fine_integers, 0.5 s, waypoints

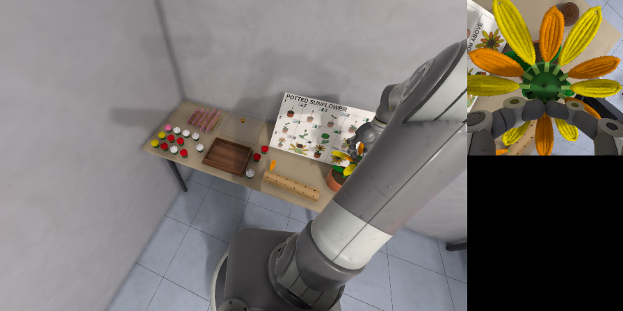R 473 -288 210, -10 -4 -99, -96 -24 11, 0, tips 0 -13 158, 30 111 167, 0 10 160, -30 112 167. Base. Camera 13 164 811, 58 6 -81, 10 -99 0
47340,-28823,20982,24043,-18718,-842,0,0,-1283,15792,3034,11073,16720,0,952,16008,-3034,11248,16718,0,0,0

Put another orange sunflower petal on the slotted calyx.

47341,-28825,20974,24041,-18718,-844,905,0,-1783,15794,3034,11148,16723,0,1461,16019,-3034,11259,16776,2,0,3
